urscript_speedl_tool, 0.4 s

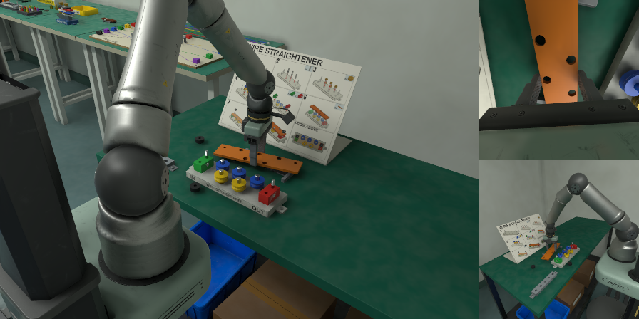R 59 594 952, 0 100 0, -38 0 -92, 59. Base. Camera 627, 1 54 84, 100 -1 0

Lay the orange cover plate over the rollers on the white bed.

speedl(in_tool([-0.009, 0.081, -0.141, 0.00, 0.00, 0.15]), a=5)
rq_move(143)
set_base([0.000, 0.000, 0.000])
